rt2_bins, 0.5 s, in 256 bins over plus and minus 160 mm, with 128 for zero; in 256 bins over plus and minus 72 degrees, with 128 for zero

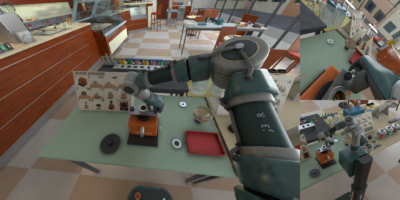R 482 12 199, -1 0 -100, 17 -99 0, 22, tips 15 21 125, 15 72 126, 6 43 74, -10 40 66, -22 39 60. Base. Head 6 46. Camera 134 7 636, 69 7 -72, 10 -99 0

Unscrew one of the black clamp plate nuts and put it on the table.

0 128 128 128 128 128 128 248 129 144 125 130 113 125 128 128 127 128 128 127 129 128 126 128 128 128 128 128
